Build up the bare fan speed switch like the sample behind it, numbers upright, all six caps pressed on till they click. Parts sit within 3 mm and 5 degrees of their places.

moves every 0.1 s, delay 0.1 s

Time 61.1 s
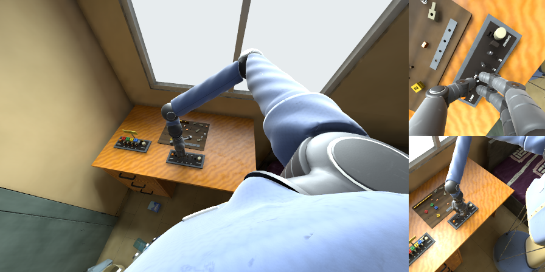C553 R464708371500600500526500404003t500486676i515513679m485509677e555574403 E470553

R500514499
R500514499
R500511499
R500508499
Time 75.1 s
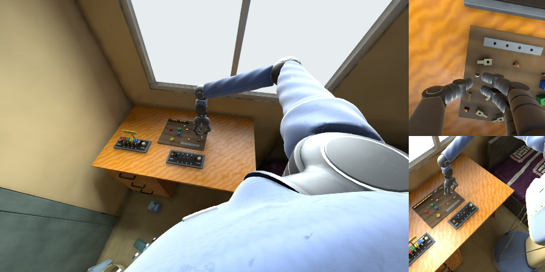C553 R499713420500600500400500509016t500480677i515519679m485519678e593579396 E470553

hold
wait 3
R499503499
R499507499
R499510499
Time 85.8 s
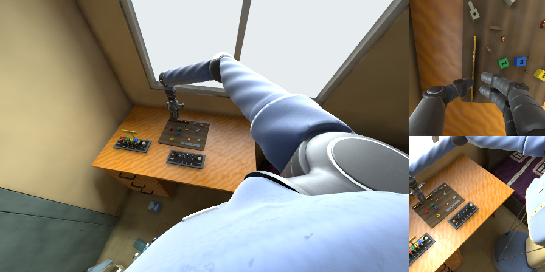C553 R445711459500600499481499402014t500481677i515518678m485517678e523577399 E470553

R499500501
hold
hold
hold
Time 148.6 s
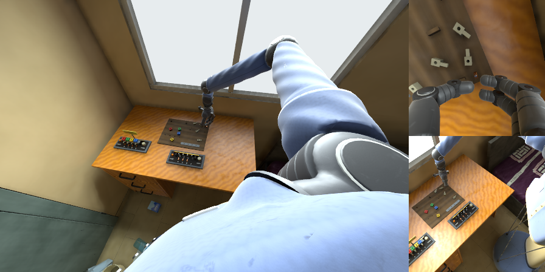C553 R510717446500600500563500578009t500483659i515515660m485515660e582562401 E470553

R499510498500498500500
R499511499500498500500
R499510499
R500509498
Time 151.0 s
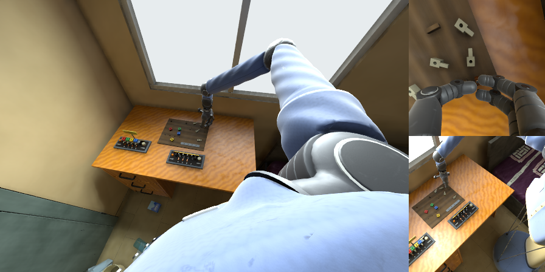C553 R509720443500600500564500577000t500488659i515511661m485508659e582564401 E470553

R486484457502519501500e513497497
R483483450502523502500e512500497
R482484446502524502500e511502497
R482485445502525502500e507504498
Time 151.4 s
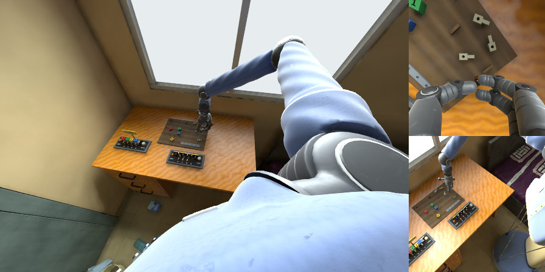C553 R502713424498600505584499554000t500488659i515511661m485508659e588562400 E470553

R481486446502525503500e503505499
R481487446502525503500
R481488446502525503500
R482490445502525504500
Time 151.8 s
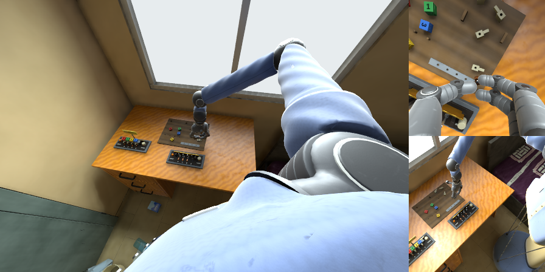C553 R494707401496599510598502519000t500488659i515511661m485508659e589564400 E470553

R482492445501524505500
R482494446501524505500e479512503
R482498448501524504500e471513505
R483501452501522504500e470516504
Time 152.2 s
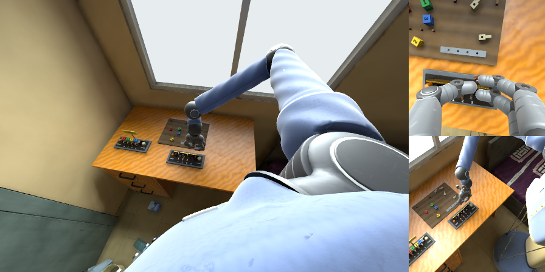C553 R486705377493599514598509482000t500488659i515511661m485508659e582569401 E470553

R487506460501518504500e475517502
R490511469500514503500e481519500
R494518481500508502500e488519498
R498523491500504501500e497520496
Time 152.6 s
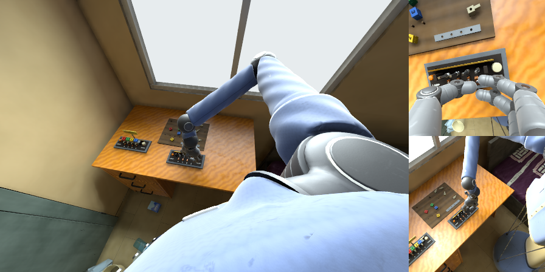C553 R481709362492598517590514458000t500488659i515511661m485508659e570576402 E470553

R499518496
R499510498
R500504498
hold
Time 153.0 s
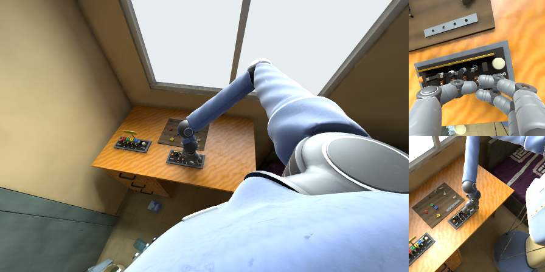C553 R481716360492598517589515456000t500488659i515511661m485508659e567583401 E470553

hold
hold
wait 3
R499502500
R498506500
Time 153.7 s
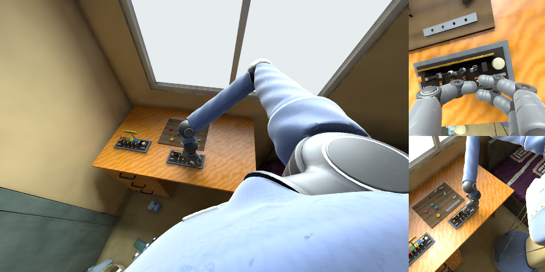C553 R481716360492598517589515456000t500488659i515511661m485508659e568583401 E470553

R498508500
R499507500501499501500
R499505499
R500504498
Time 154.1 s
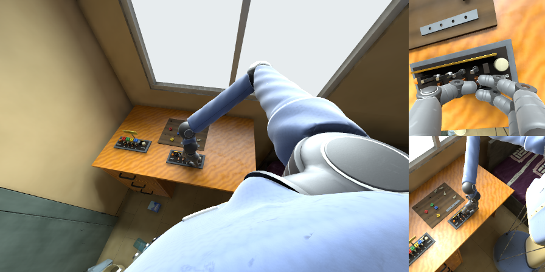C553 R480720361492598518589515457000t500488659i515511661m485508659e568585401 E470553

R500502497
R500500497
R501499497
R501499497
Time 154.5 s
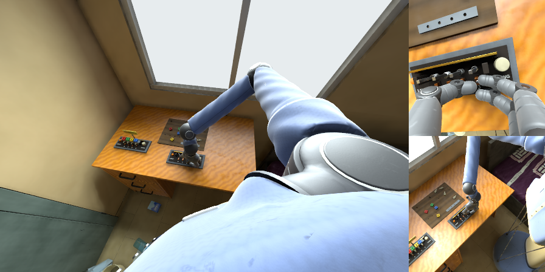C553 R480721361491598518589516457000t500488659i515511661m485508659e568587400 E470553

R499500498499500497500
R497500498499500495500
R498499499
R500499499500500500500
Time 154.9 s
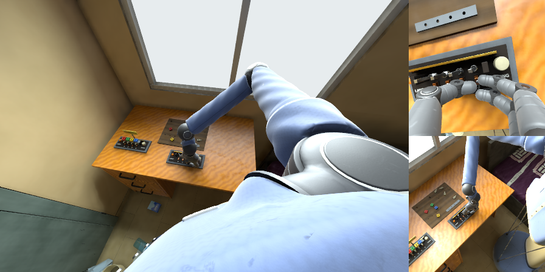C553 R480722360495598517589512457000t500488659i515511661m485508659e564587401 E470553

hold
hold
R500498498
hold
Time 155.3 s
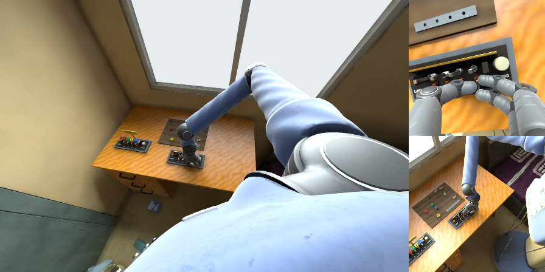C553 R480722360494598517589512457000t500488659i515511661m485508659e565587401 E470553

hold
hold
Rt500501500i500498499
Rt500499500i500499500
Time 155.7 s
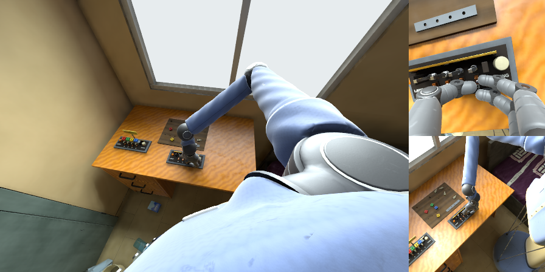C553 R481722360495598517589512457000t500488659i515511661m485508659e565587401 E470553

Rt500498500i500502500m500502500
Rt500497500i500503500m500503500
Rt500496500i500504500m500505501
hold
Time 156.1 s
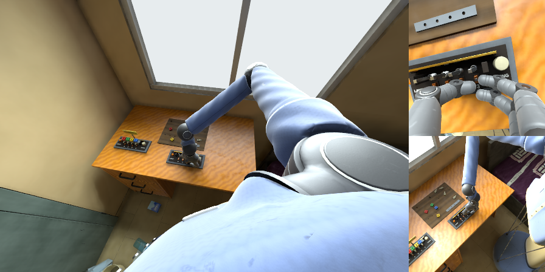C553 R481722360494598517589512457002t500486659i515512661m485510659e565587401 E470553

Rt500499499m500503500
Rm500502500
R499498499i500500499
R499497499
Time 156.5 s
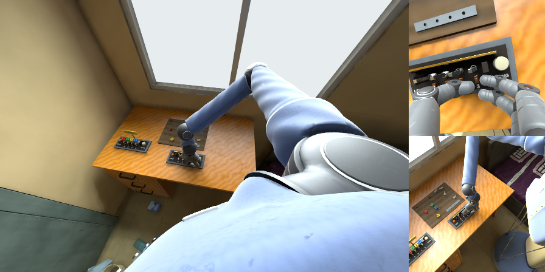C553 R481722360495598517589512457008t500484659i515515661m485514660e565587401 E470553

R500495499
R500493499
R500494499
hold
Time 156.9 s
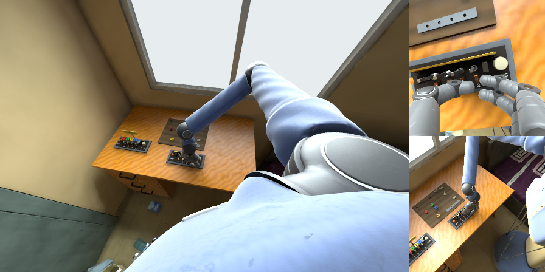C553 R480720360494598517589512457008t500484658i515515660m485515660e565586401 E470553

R499498498
hold
hold
R500492499
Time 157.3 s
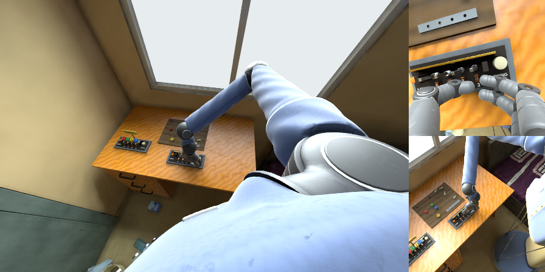C553 R480720360495598517589512457008t500484658i515515660m485515660e565585401 E470553

R500484500
R500477502e504483503
R501474506500498499500t500496500i500504500m500504500e507479504
R504479517498495498500t500492500i500508500m500508500e519480502
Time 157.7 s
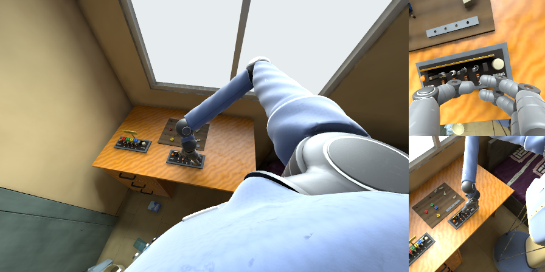C553 R481712361494598517590512457008t500484658i515515660m485515660e565581402 E470553

R506487529497493498500e526483499
R509494541496490497500e530484498
R511500548496488497500e529487497
R511506551496487497500e524491497
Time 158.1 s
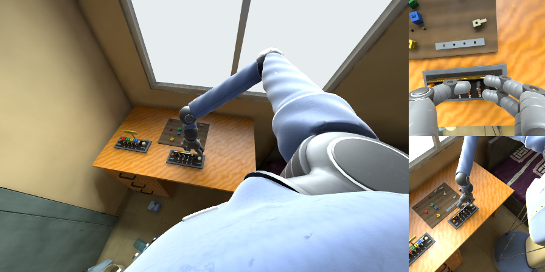C553 R484708376496599511595507469023t500476658i515522660m485522660e574573402 E470553

R511510552495487497500e517496497
R511512550495488498500e511497498
R511514546496489498500
R509512537497490499500
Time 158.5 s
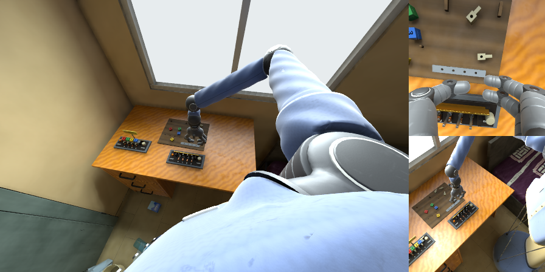C553 R489713398499600503599501487024t500476658i515522660m485522660e581569401 E470553

R505510527498492499500
R503507516
R501503506500498500500
R501500501
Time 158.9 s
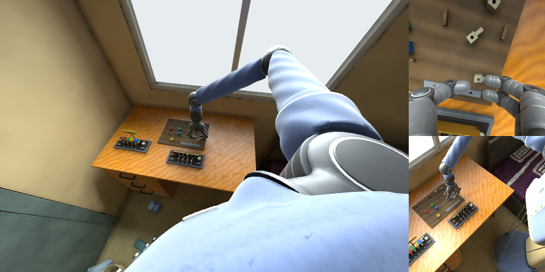C553 R491718409500600499600500497024t500476658i515522660m485522660e580570401 E470553

R500498499501500500500
hold
hold
R500499499
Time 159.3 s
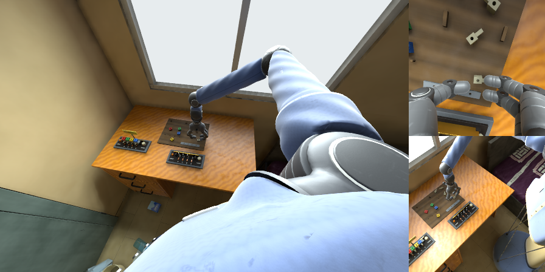C553 R491718410500600500600500498024t500476658i515522660m485522660e581570401 E470553

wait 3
R500502498500501500500
R500507499
R500511499500501500500
R500512499
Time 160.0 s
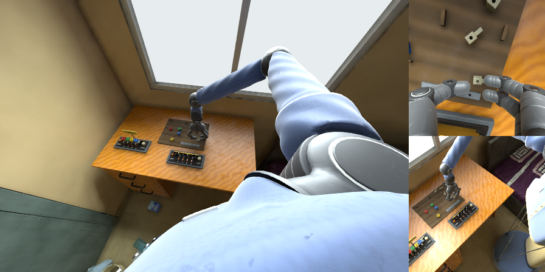C553 R492720410500600500600500497024t500476658i515522660m485522660e580572401 E470553

R501510499
R501508499
R500505498
R499502498
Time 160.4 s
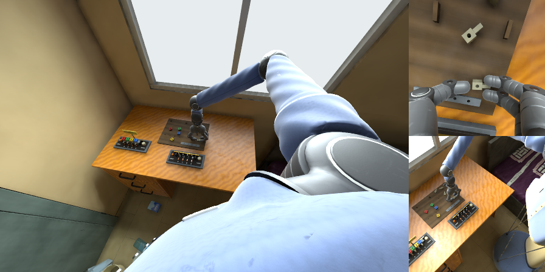C553 R492725410500600499600500496024t500476658i515522660m485522660e579575401 E470553

R499500499
hold
Rt500505500i500496500m500496500
Rt500506500i500495500m500495500
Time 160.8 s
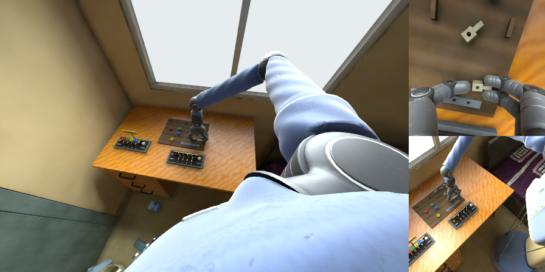C553 R492726409500600500600500496024t500476658i515522660m485522660e579575401 E470553

Ri500495500m500495500
Rt500503500i500495500m500495500
Rt500498500i500499500m500499500
Rt500500499i500499499m500499499
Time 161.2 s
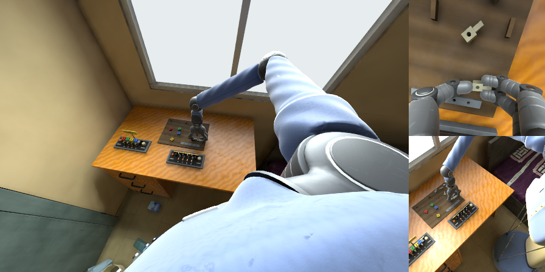C553 R492726410500600500600500496014t500480659i515517660m485517660e579575401 E470553

Rt500502498i500498499m500498499
Ri500499499
Rt500504499i500498499m500497499
Ri500497499
hold
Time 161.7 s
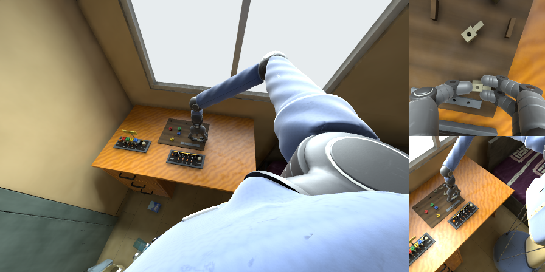C553 R492726409500600500600500496013t500481658i515517660m485517660e579575401 E470553

hold
R500495498500502500500m500497499
R499491495500505500500
R498488490500511500500
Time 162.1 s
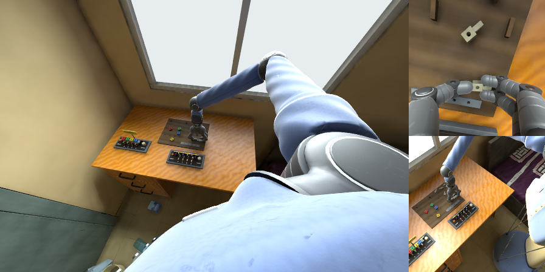C553 R492725409500600499600500495013t500481658i515517660m485517660e579575401 E470553

R496486484500517500500
R495486479500523500500e503501499
R494485475499528499500e502502499
R493484473499530499500e502503499
